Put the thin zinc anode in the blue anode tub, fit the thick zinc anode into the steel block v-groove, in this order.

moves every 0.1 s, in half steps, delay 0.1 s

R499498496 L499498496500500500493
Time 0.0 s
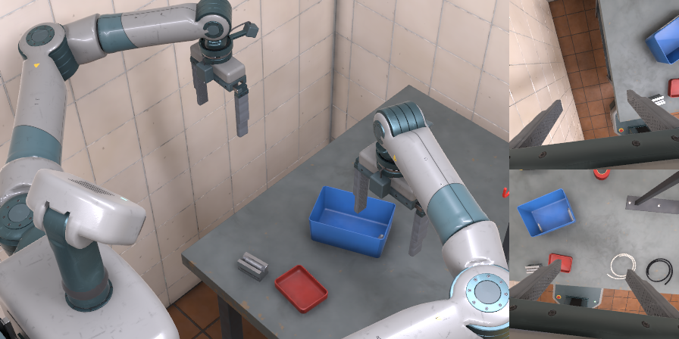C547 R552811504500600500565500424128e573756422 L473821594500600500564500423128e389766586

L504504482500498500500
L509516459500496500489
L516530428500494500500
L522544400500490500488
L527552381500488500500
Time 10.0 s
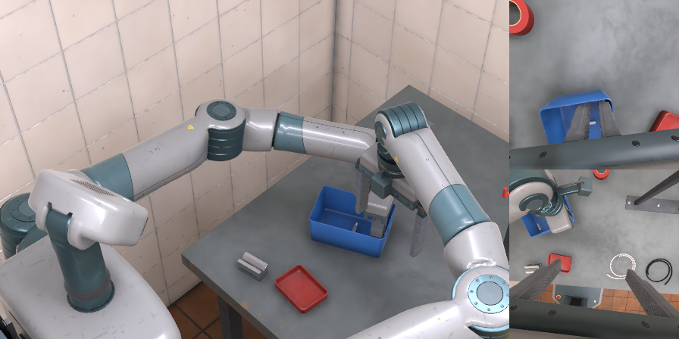C547 R552812504500600500565500424128e573756422 L555870543497600494463493407015e473791554

hold
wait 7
L496498499
hold
hold
L496508501
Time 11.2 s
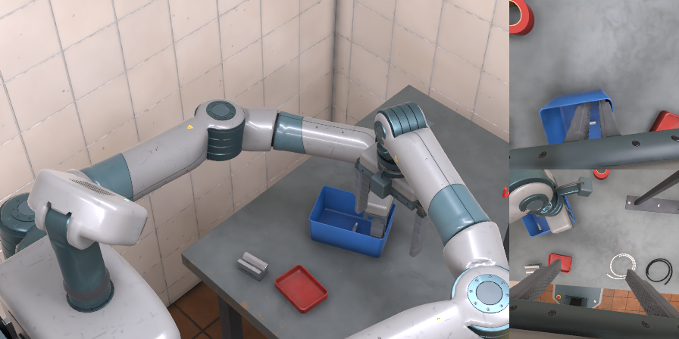C547 R552812504500600500565500424128e573756422 L555870543497600494463493407015e472791554

L496516501
L496518501
L496510499500502500509e506504493
L498504502e506498493
L499506506500500500509
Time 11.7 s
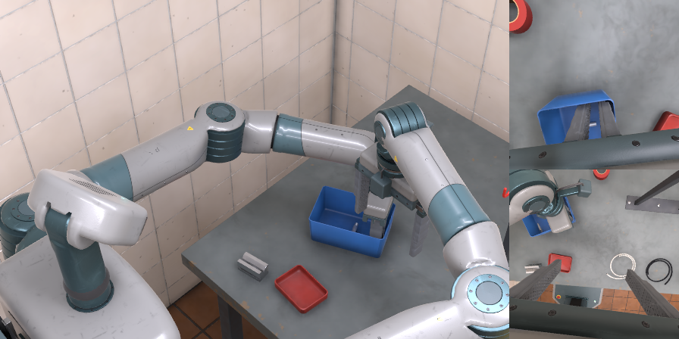C547 R552811504500600500565500424128e573756422 L555872543498600494463494407024e472792554

L500504510
L500504510
L498494510
L499484506
L501482513
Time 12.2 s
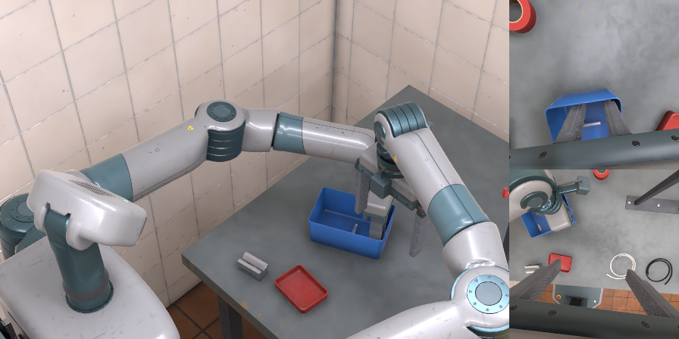C547 R552812504500600500565500424128e573756422 L556872545498600494463494407033e473791554

L506484520500500500510
L506492520
L505496515500500500517
hold
hold
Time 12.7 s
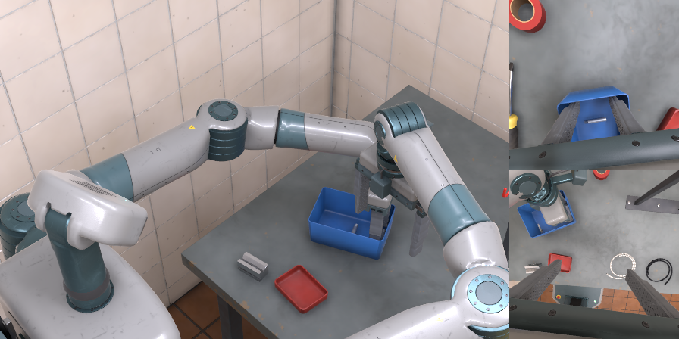C547 R552811504500600500565500424128e573756422 L557870548497600494463493407061e474790553

hold
hold
L498506498502502498500
L501516496
L499524496502502498500
L498526498
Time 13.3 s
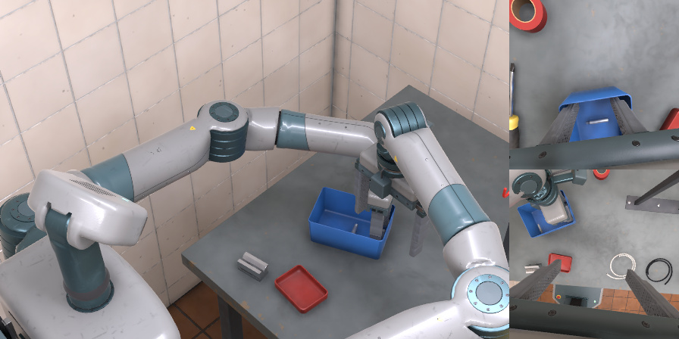C547 R552811504500600500565500424128e573756422 L557870549498600494463494407061e474791552

L498518500
hold
hold
L496498499500500500480
hold
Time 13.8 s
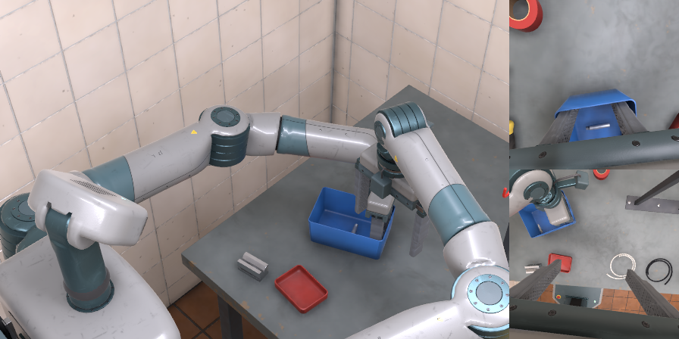C547 R552812504500600500565500424128e573756422 L558875548498600495462495408061e474793552

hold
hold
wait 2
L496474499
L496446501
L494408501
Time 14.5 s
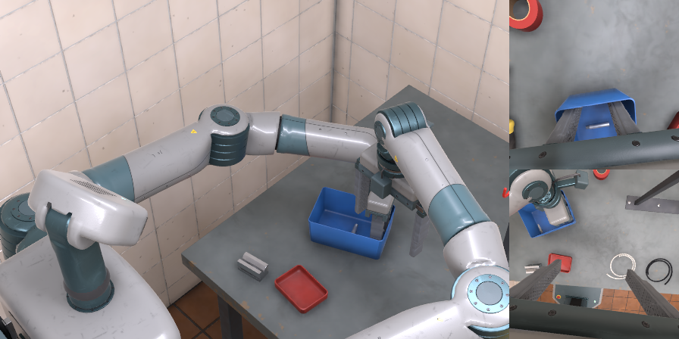C547 R552812504500600500565500424128e573756422 L557873549498600495462495408049e474793552

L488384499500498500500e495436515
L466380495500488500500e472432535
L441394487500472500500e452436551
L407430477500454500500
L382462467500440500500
